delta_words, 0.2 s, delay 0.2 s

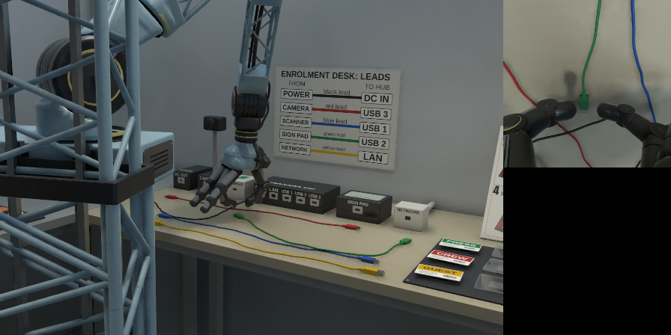R -22 382 1407, -6 100 2, -84 -4 -55, 27, tips 0 -26 158, 30 125 157, 0 24 160, -30 124 158. Camera 419, 0 19 98, 100 -2 0

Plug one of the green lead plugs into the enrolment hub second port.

R right 1 down 7 tipaway 0t500501500i500500500m500500500r500502498
